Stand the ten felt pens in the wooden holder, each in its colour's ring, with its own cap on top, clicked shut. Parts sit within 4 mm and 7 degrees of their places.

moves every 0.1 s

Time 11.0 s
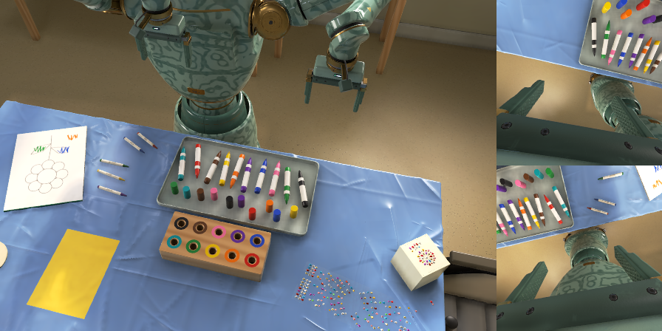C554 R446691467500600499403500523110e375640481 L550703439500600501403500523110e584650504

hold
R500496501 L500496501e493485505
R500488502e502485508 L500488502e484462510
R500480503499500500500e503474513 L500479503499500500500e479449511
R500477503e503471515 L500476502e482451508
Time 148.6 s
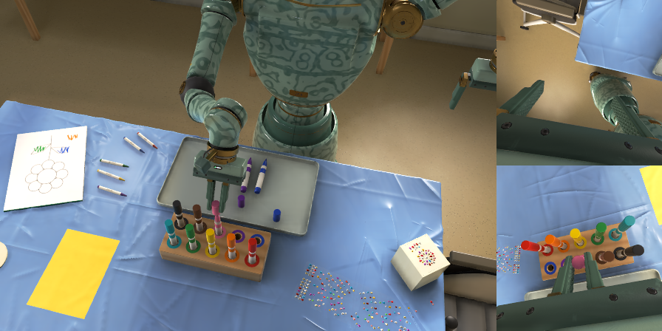C554 R480723375488587452403500525018e464713460 L634693425500600501403500523110e658625493

R500518501
R500519501
R500518501
R500517501501500499500
R500517501502500499500
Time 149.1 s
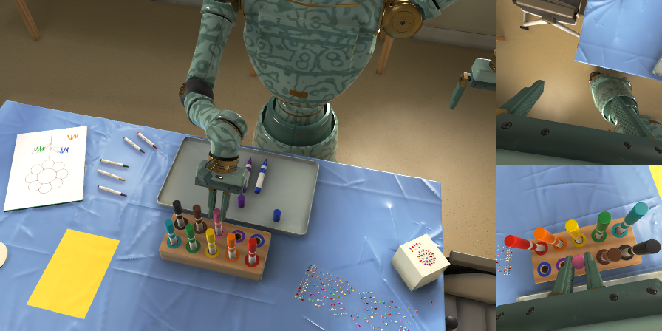C554 R480732375488586451403500525018e463717463 L634693425500600501403500523110e658625493

R500522501504500499500
R499525500
R499523500e498503501
R499509500503500499500
R499495499501500500500
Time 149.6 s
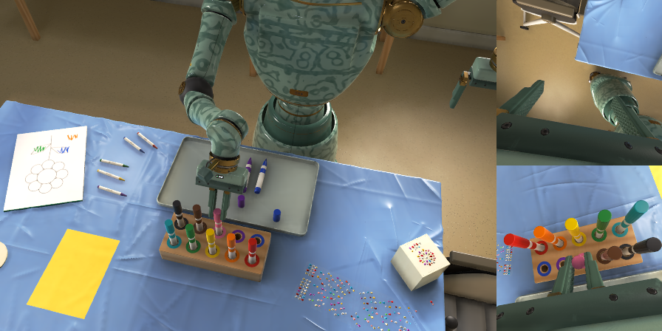C554 R481732376488586451403500525018e462717463 L634693426500600501403499523110e658625493

R499492499
hold
hold
hold
hold
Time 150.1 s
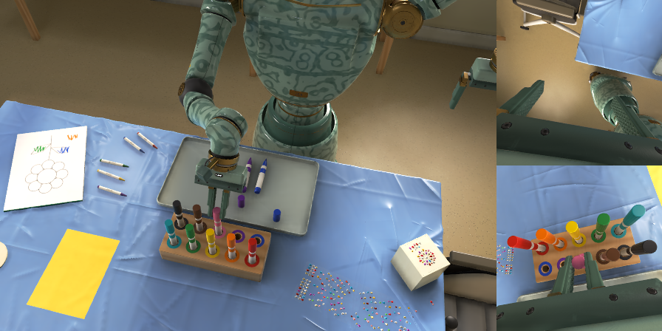C554 R480731375488586451403500525018e463716462 L634693425500600501403500523110e658625493

hold
hold
hold
R500503500
R500506500500500500515
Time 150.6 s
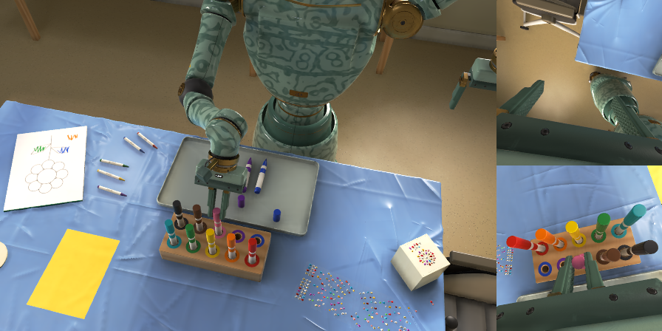C554 R480731375488586451403500525020e463716462 L634693425500600501403500523110e658625493

R500505501
hold
hold
R501500502500500500494
R503503510499500500500
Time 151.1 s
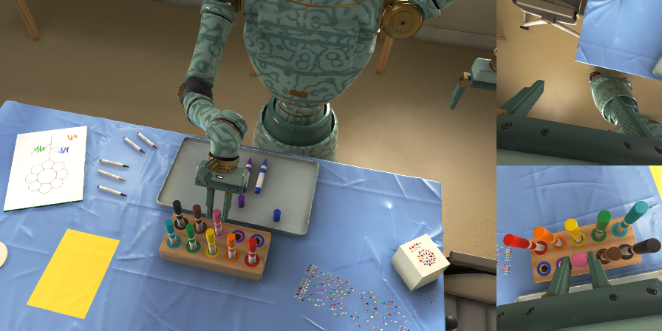C554 R481732376488586451403500525027e463717463 L634693425500600501403500523110e658625493

R506507520498499500500
R509511530498499500500
R512513536498499500500
R514515539498499501500
R513516540499499501500
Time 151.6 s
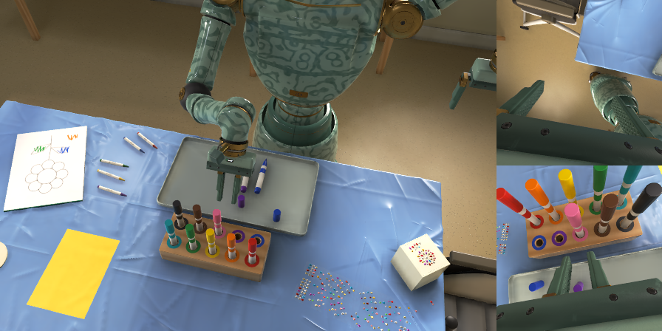C554 R486739392488584447403500523027e461730473 L634693425500600501403500523110e658625493

R513516540499499500500e496523526
R513515540498499500500
R513516540498499500500
R513516540499499501500
R513516540499499501500
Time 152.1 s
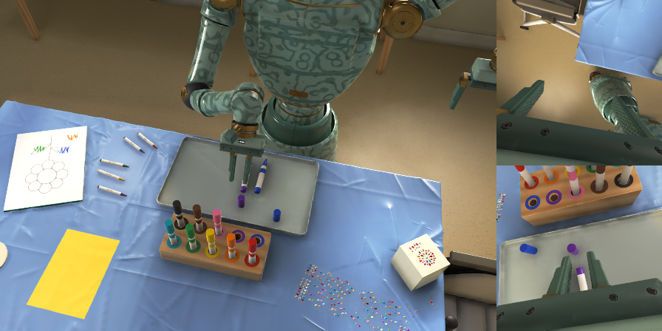C554 R493747413488582444402500521027e459741487 L634693425500600501403500523110e658625493

R513517539498498501500
R512516535e494512527
R510514530499499500500
R507511521499499500500
R505509514499499500500
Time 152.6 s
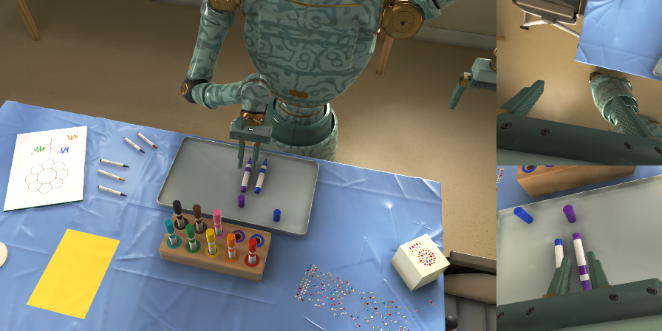C554 R498754428489580441402500519027e457747501 L634693425500600501403500523110e658625493

R503505507
hold
R500500501
hold
R499501500
R499508500
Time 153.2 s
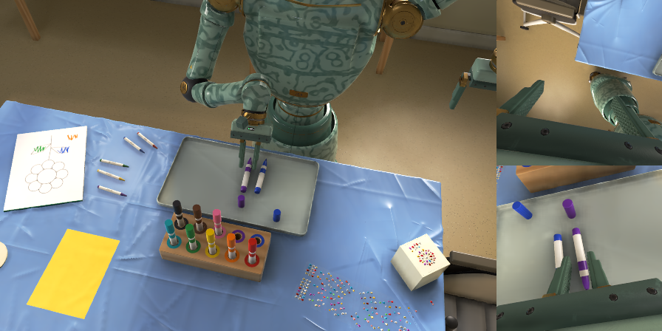C554 R498755429489580441402500518027e457748502 L634693425500600501403500523110e658625493

R499514500
R500515501
R500512501
R500507501
hold
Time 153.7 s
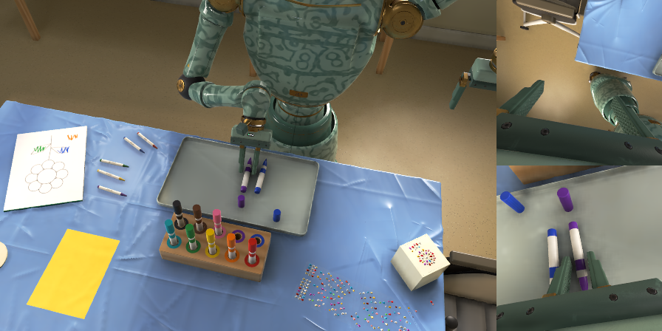C554 R498761429489580441402500518027e454747504 L634693425500600501403500523110e658625493

R500500500
R500500500500500500473
hold
hold
hold
R500497500500499501500
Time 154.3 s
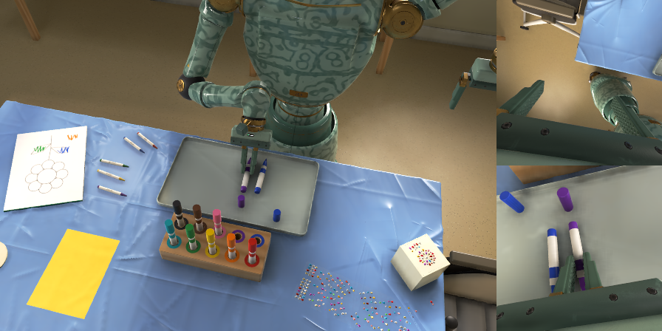C554 R498762429489580441402500518014e454747504 L634693425500600501403500523110e658625493

R500486500501496504500
R500473499503492507500e511499485
R499460495505489511500e522499475
R498456490506485514500
R499469492506473521500
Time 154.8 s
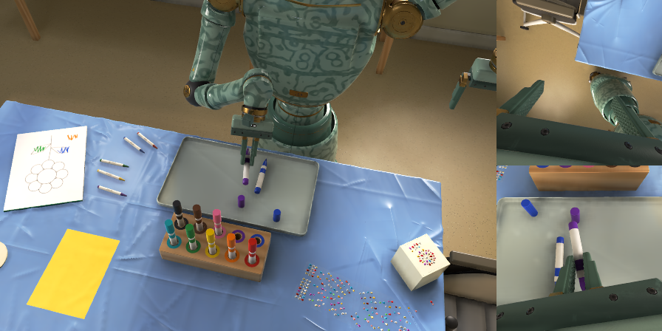C554 R498747427487582444401485502014e462747495 L634693425500600501403500523110e658625493

R499488497507461528500
R499498500507454532500
R499500501508453532500
R500500501508453531500
R500500501509453531500
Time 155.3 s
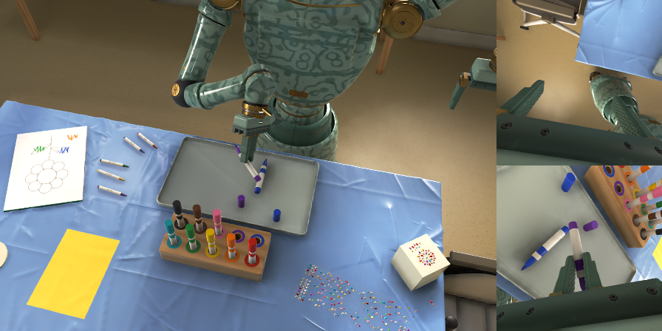C554 R498744426485582444449445434014e451737486 L634693425500600501403500523110e658625493

R499500500508453532500
R499499498508456531500
R499494484506468526500
R498490469504482520500
R497488460502489517500
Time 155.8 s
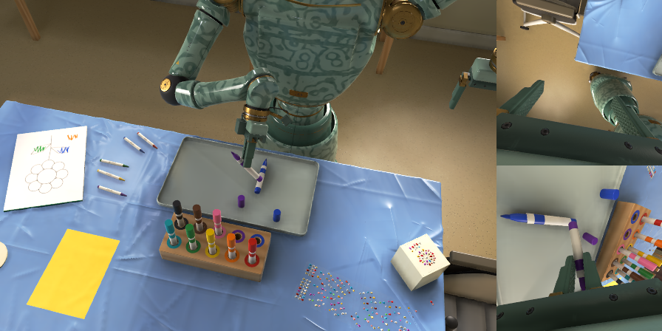C554 R497742419480581445527450418014e447726477 L634693425500600501403500523110e658625493

R497487458501490517500
R496487458501490517500
R496488458501490517500
R497488458501490517500
R497489458502490517500
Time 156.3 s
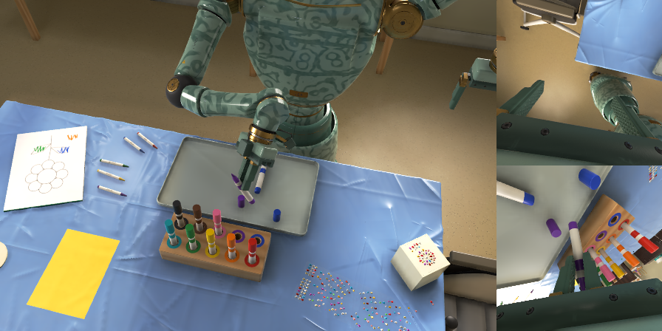C554 R495736397466575443555467423014e454716465 L634693425500600501403500523110e657625493

R497489458501491517500
R497490459501490517500
R497493463501490517500
R497495467501490516500
R498499476501491515500
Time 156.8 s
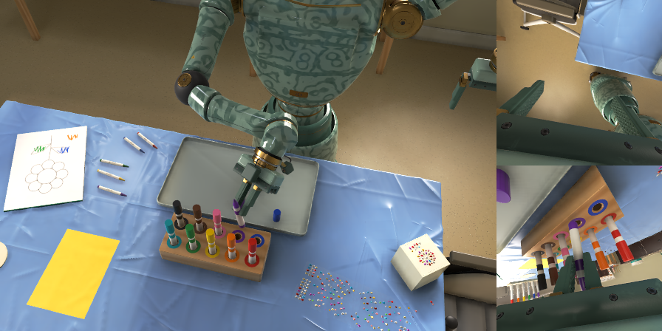C554 R493732377454565439574490433014e462705457 L634693425500600501403500523110e657625493

R500502484501492512500
R500502493500496507500
hold
hold
R500500501500500500500
hold
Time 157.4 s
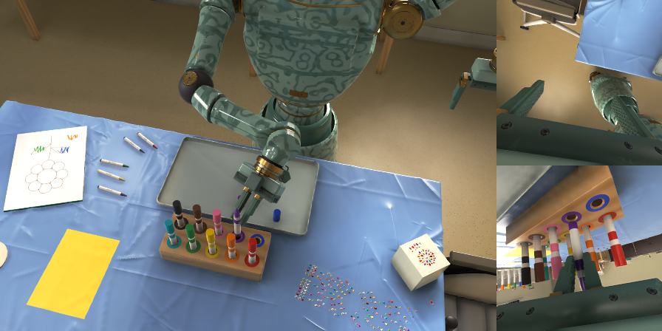C554 R493733373451560437579499438014e465703455 L634693425500600501403500523110e658625493

R500503500
R500506500
R500509501
R500511501
R500514501
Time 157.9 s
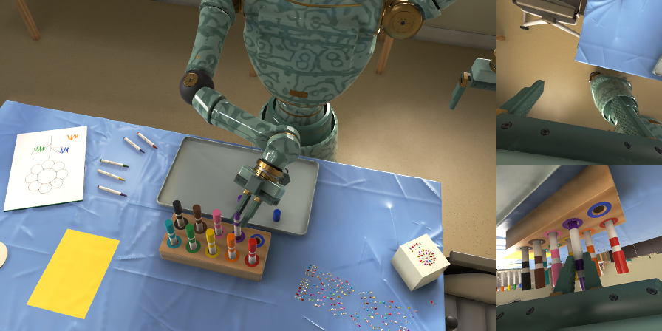C554 R493736373451560437579500438014e465704456 L634693425500600501403500523110e658625493

R500516500
R500515500
R500512501500500500516
R500507501
hold
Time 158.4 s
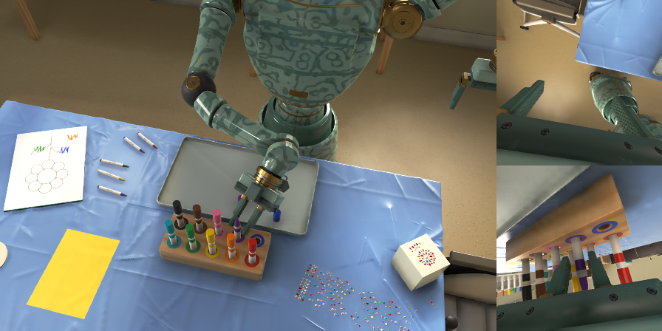C554 R493743373450560437579500438030e466707456 L634693425500600501403500523110e658625493

hold
hold
hold
R507491509498504497500
R514482519496508493500
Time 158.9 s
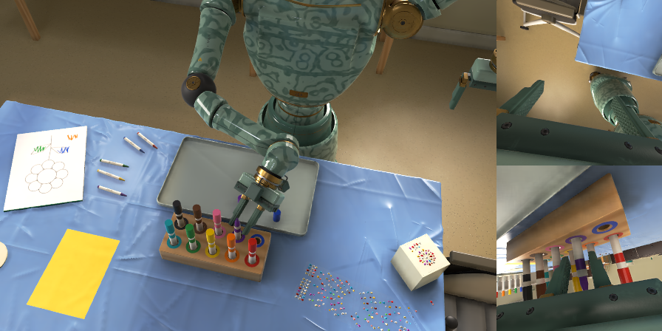C554 R493742374450560437577498437030e466707457 L634693425500600501403500523110e658625493

R521474528495512490500e509507501
R522472529493516487500
R516481520485524479500
R506492508477531471500
R500498501472536467500
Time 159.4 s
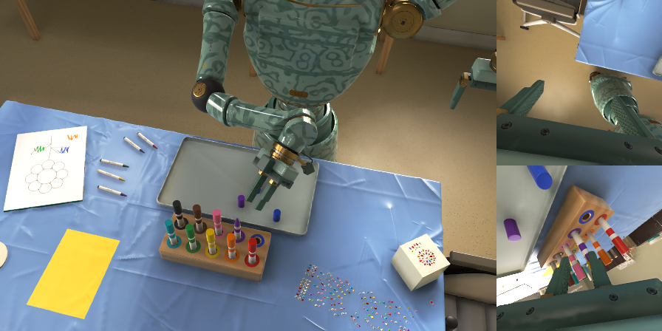C554 R502733384449563441545461420030e472714459 L634693425500600501403500523110e658625493

R500499500471537467500
R500500501471537467500
R501499501470536467500
R500499501470536467500e515515510
R500499500471536467500
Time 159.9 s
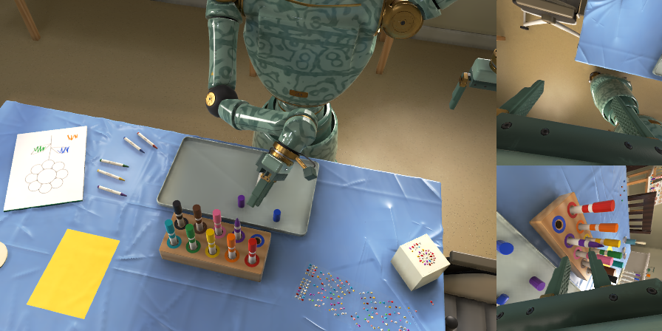C554 R501733385449563441459422452030e481724464 L634693425500600501403500523110e658625493

R500499500471536466500
R500501502473534467500
R497507509483524473500
R493514516495513479500e501518516
R491517520500507481500e497519517
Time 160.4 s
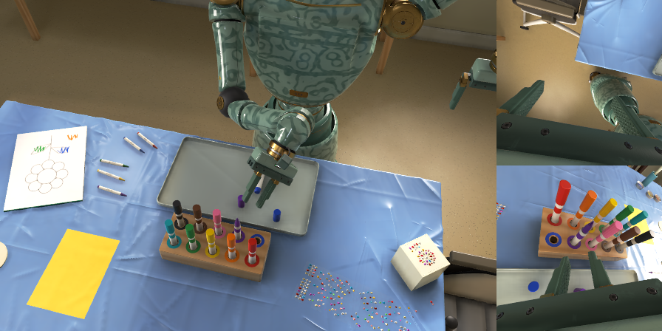C554 R500736388454568444414450509030e488732471 L634693425500600501403500523110e658625493

R491518520501506481500e498519519
R492518520502506481500e500518520
R492518520502506482500
R492518519502505482500
R492518518502505482500
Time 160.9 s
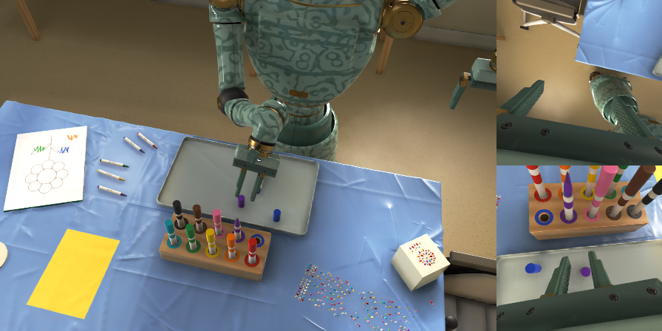C554 R496745398474582449404481518030e487742481 L634693425500600501403500523110e658625493

R494516514501505483500
R496512510501505486500
R498507505
R500502501500501498500
R500500500500500500500
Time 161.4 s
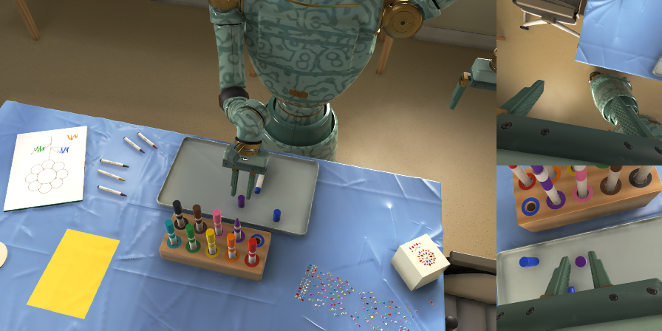C554 R494751402488586451403500524030e488745487 L634693425500600501403500523110e658625493

hold
R500501501
R500509500
R500518500
R500520500
R500516501e489503505
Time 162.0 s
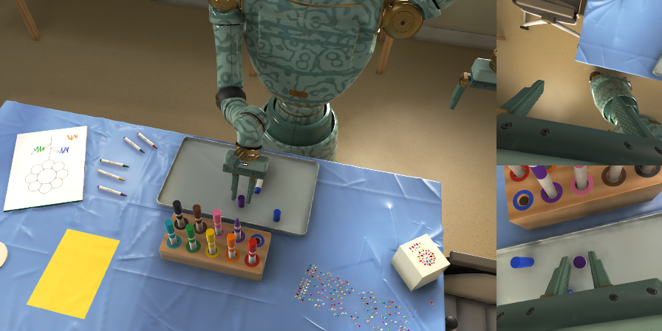C554 R494757402488587452403499524030e485747489 L634693425500600501403500523110e658625493

R500508501
hold
hold
R500500500500500499470
hold
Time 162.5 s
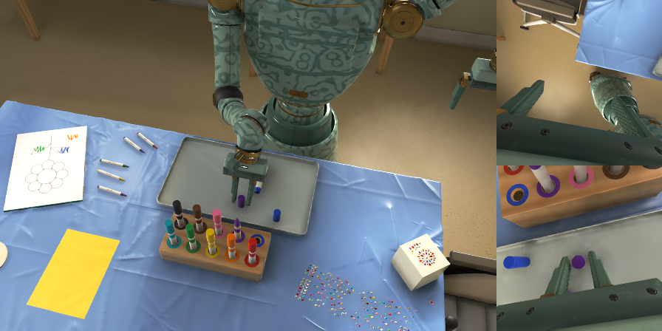C554 R494759402488587451403500524025e483747490 L634693425500600501403500523110e658625493

hold
hold
R500498500
R500489499
R500478497
R500467492
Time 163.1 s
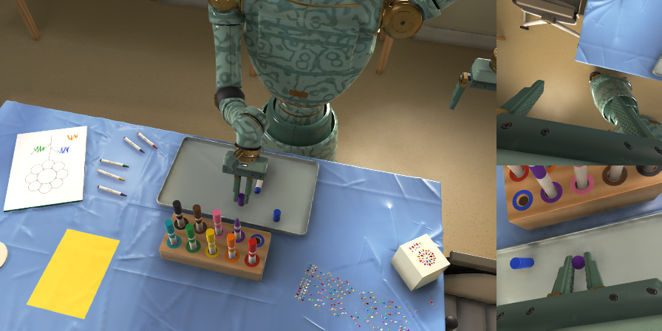C554 R494755401489587451403501524018e485746488 L634693425500600501403500523110e658625493

R499462487
R499461481
R499462478e509475469
R499463475500500501500e504472469
R498466472
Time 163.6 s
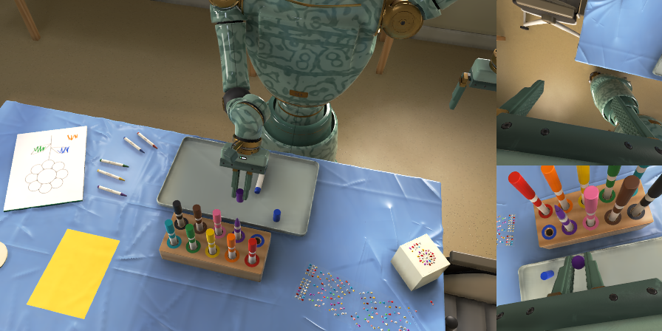C554 R494736392488587452403500524018e491734473 L634693425500600501403500523110e658625493

R498468470
R499471469e486466471
R499476469e482467475
R497483472e485471480
R498493479
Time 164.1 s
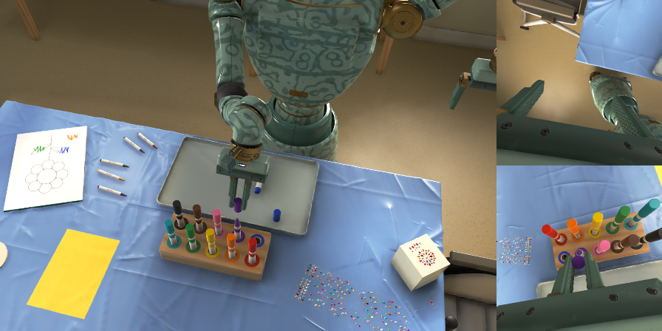C554 R493722376488587452403499524018e487717459 L634693425500600501403500523110e658625493

R499501487
R499503494
hold
hold
hold
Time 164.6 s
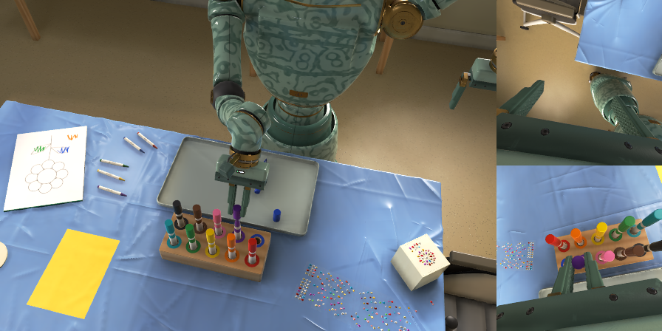C554 R493723372488587452403500524018e485715458 L634693425500600501403500523110e658625493

R500507501
R500514501499500500500
R500519500
R500519500
R499518501
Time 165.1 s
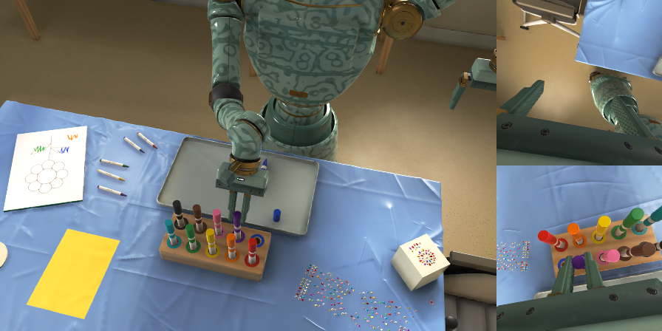C554 R493731372488586451403500524018e483718460 L634693425500600501403500523110e657625493

R500517501501500500500
R500517501502500499500
R500522501504500499500
R499525500
hold
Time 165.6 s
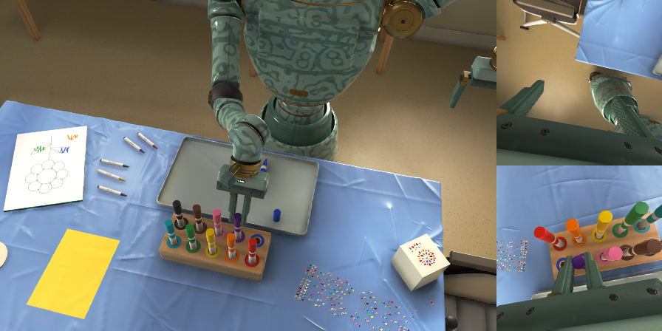C554 R493733372488586450403500524018e483720461 L634693426500600500403500523110e658625493

R499510499503500499500
R499496499502500499500
R499493499501500500500
hold
hold
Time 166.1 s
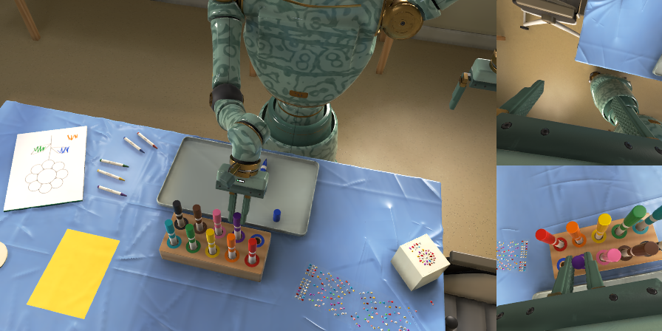C554 R493731372488586451403500524018e484719460 L634693425500600501403500523110e657625493

R500498501
hold
hold
hold
hold
R500503500
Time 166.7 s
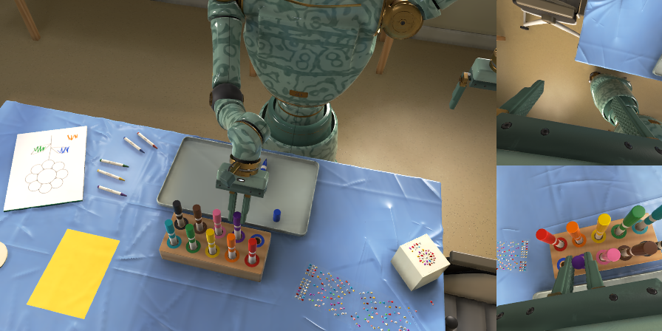C554 R493731372488586451403500524018e484719460 L634693425500600501403500523110e657625493

R500506500500500500515
R500505500
hold
R500500501
R500500503500500500494
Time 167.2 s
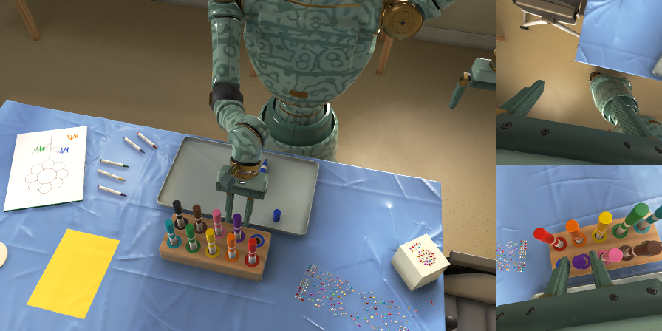C554 R493733372488586451403500524033e483720461 L634693425500600501403500523110e658625493

R502503510499500500500e498510507
R506507520498500500500e500520514
R509511531498500500500
R511513538498500500500
R512515541498500501500
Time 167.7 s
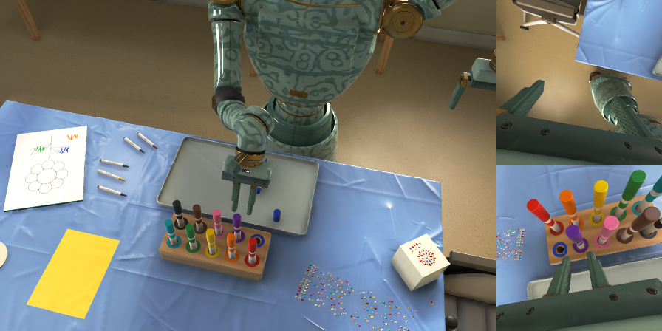C554 R496737384488585448403500524027e485731470 L634693425500600501403500523110e658625493

R512516542
R512516542499500500500e508528533
R512515542498500500500e505525535
R512516542e505523536
R512516542499500501500e504521537
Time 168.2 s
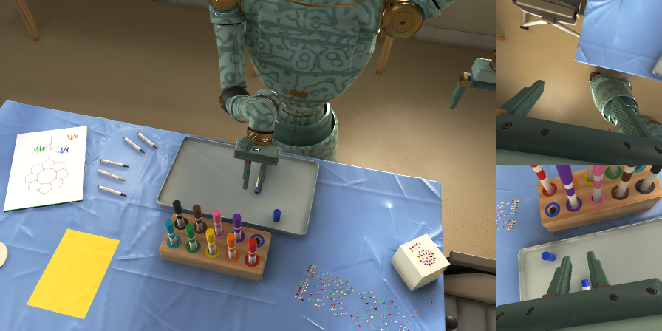C554 R502745405487583445403501524027e489745487 L634693425500600501403500523110e658624493

R512517541499500501500e501519537
R512517540498500501500
R510516536
R509514531499500500500
R506511522499500500500
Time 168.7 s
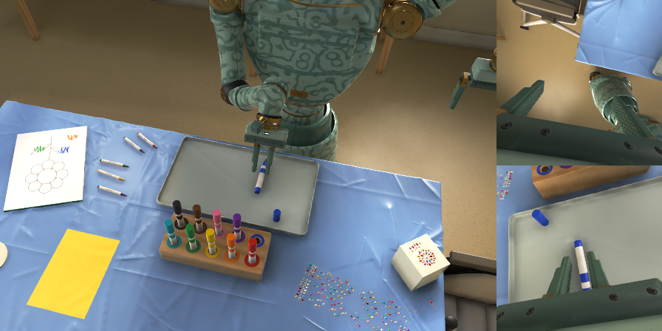C554 R508753424486581443403500523027e488753506 L634693425500600501403500523110e658625493

R504508515499500500500
R502505507499500500500
R501502503
hold
hold
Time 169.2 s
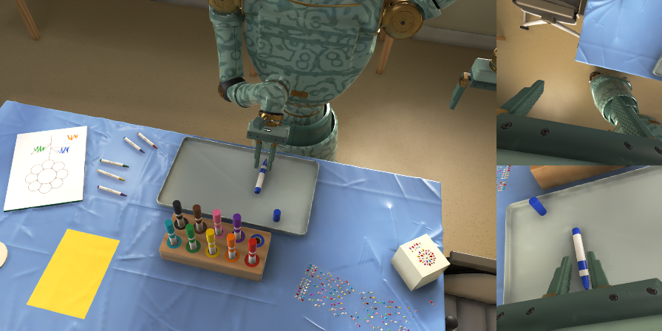C554 R509755428486580441403500524027e486755510 L634693425500600501403500523110e658625493

R499507499e492500499
R499515499e486501501
R499516500e486501502
R500512501e490500502
R500507501
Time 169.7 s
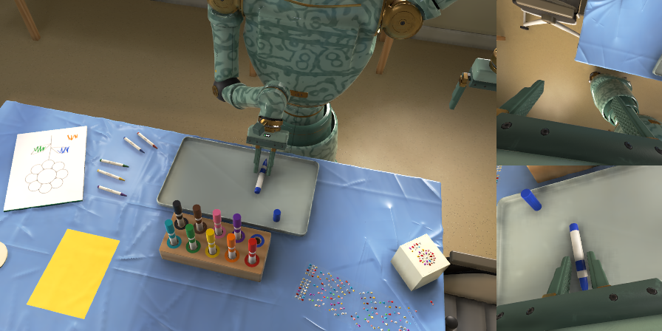C554 R509761428486580441403500524027e481755511 L634693425500600501403500523110e658625493

hold
hold
R500499500500501500473
hold
hold
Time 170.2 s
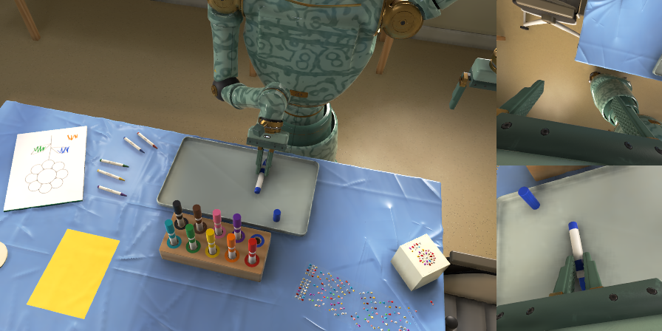C554 R509762428485580441403500524014e481755511 L634693425500600501403500523110e658625493

hold
R500498500500499501500
R500487500502495504500
R500473500504492507500
R499460495505489511500
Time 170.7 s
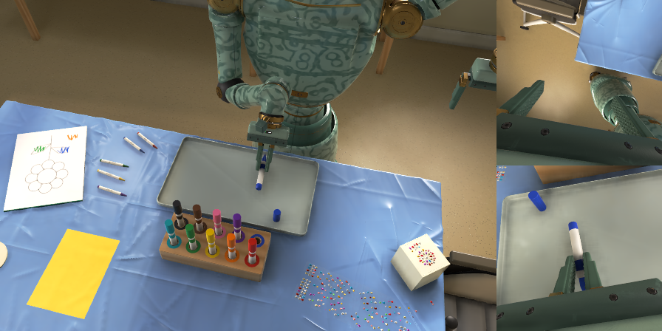C554 R509755428485581443402493516014e485755509 L634693425500600501403500523110e658625493

R498455490506485514500
R499469492507473521500e515489473
R499488497508461528500e486494480
R499499500509455531500e472496484
R499500500510453531500
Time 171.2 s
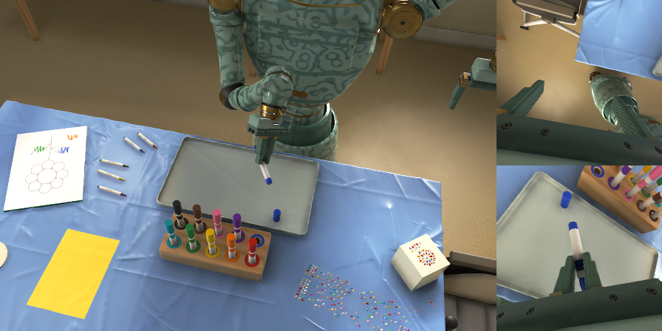C554 R508744425482582445423454456014e488751497 L634693425500600501403500523110e658625493

R500500500510453531500
R500500501510453531500e473492484
R500500501510454531500
R499499498509456530500e480490485
R499495486507469525500
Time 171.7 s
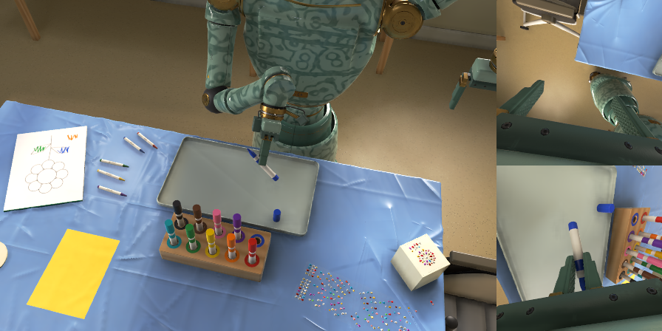C554 R508744424482581445510446417014e475746489 L634693425500600501403500523110e658625493

R499491472504482519500
R499489464502489515500
R498489464502491514500
R497489464502491514500
R498489464502491514500
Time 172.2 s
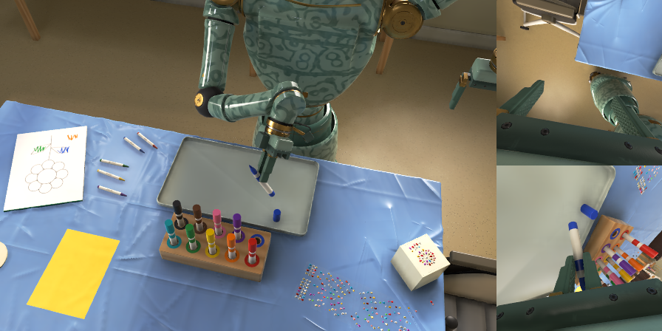C554 R507739406469578445541458419014e471733473 L634693425500600501403500523110e657625493

R498490464501491514500
R498491464501491514500
R498491464502490514500
R498490464502490514500
R498491464501490515500
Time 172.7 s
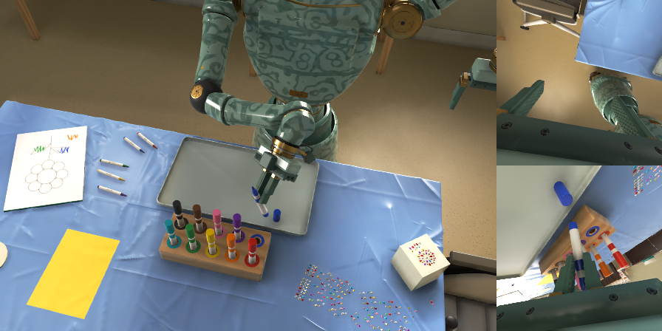C554 R506734387459571442563476426014e470716460 L634693425500600501403500523110e657625493

R499492464501491515500
R499493465502491514500
R499495468502490514500
R499499476501491512500
R499502484500493510500
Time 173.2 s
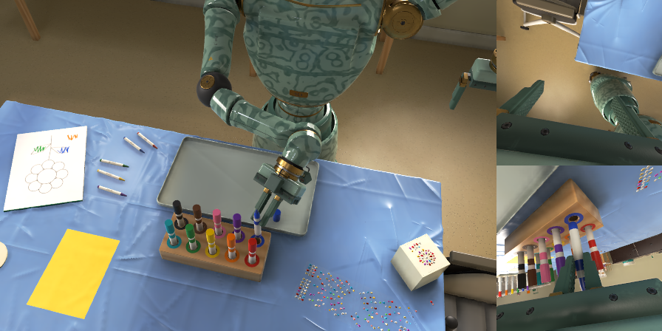C554 R505732371451562438577497436014e477703453 L634693425500600501403500523110e657625493

R501502492500495506500
hold
hold
R500499501
R500500501
R500503501
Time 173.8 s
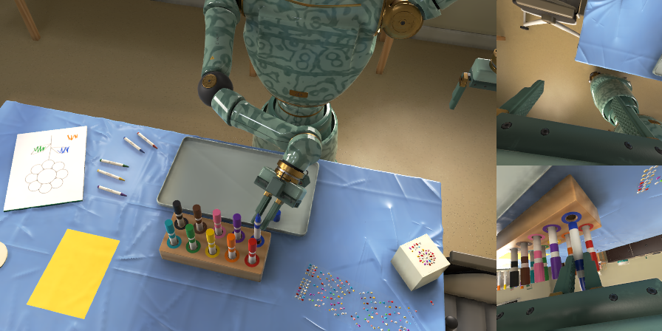C554 R505733370451560437579500439014e477703453 L634693425500600501403500523110e658625493

R500506501
R500508501
R500511500
R500514500
R500517501
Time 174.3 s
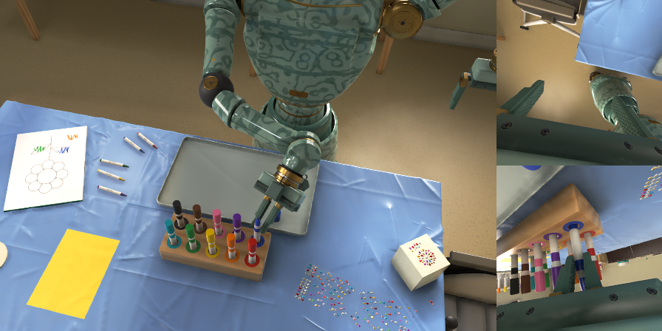C554 R505738370451560437579500438014e478704454 L634693425500600501403500523110e658625493

R500515501
R500512500500500500516
hold
R500502501
hold
